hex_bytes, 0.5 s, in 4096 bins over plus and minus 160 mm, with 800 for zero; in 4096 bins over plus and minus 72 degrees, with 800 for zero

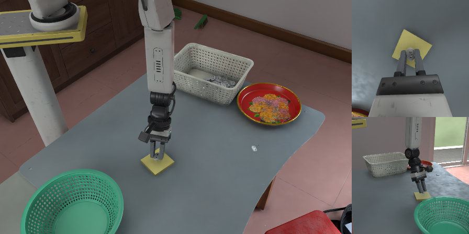R -78 792 644, -11 91 -39, -96 0 26, 17. Camera 832, -2 70 71, 100 3 0

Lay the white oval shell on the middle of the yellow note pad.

7CE800897800800800D63
